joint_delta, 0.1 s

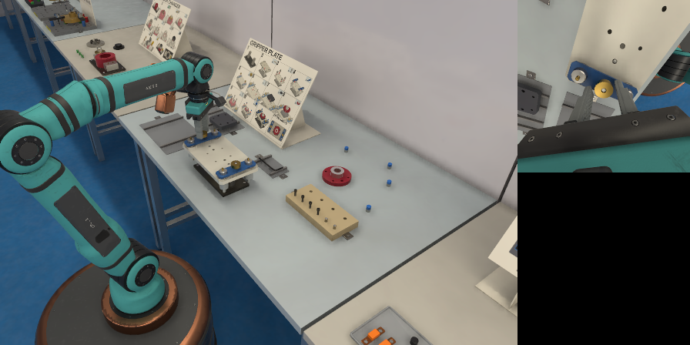R joints -29 -23 118 0 84 -111, 379 179 972, 0 0 -100, -63 -77 -1, 38. Base. Camera 110 -1021 1700, 29 75 -59, 93 -37 -1

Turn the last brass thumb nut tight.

R498502499498504190500 B500500500
